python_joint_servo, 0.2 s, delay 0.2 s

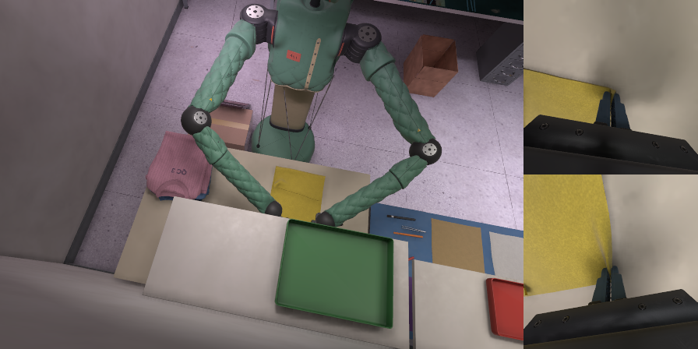R joints 89 16 -122 81 -82 59 -28, 816 1 15, -6 0 -100, 100 0 -6, 4. L joints 79 40 -106 88 84 -69 -41, 817 241 15, -5 -1 -100, 100 1 -5, 4. Torso joints 731. Camera 1160 -26 1434, -38 -4 -93, -20 98 4
right.servo_j([1.557, 0.286, -2.132, 1.418, -1.438, 1.030, -0.490])
right.gripper.move(0.004)
left.servo_j([1.384, 0.707, -1.846, 1.529, 1.473, -1.198, -0.707])
left.gripper.move(0.004)
torso.move(0.731)

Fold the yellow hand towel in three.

right.servo_j([1.597, 0.296, -2.156, 1.480, -1.475, 0.998, -0.429])
right.gripper.move(0.000)
left.servo_j([1.401, 0.734, -1.844, 1.587, 1.436, -1.189, -0.668])
left.gripper.move(0.000)
torso.move(0.733)
